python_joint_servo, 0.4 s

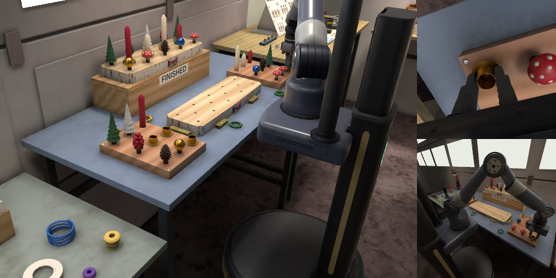R joints 64 55 70 0 55 -63, 292 -486 50, 0 0 -100, 2 100 0, 26. Torso joints 522. Base. Camera -281 1282 680, 42 -76 -49, -86 -50 4
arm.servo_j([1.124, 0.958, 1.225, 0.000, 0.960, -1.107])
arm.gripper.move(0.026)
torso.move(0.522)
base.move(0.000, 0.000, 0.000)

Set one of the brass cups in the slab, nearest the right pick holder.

arm.servo_j([1.117, 0.885, 1.226, 0.000, 1.032, -1.099])
arm.gripper.move(0.001)
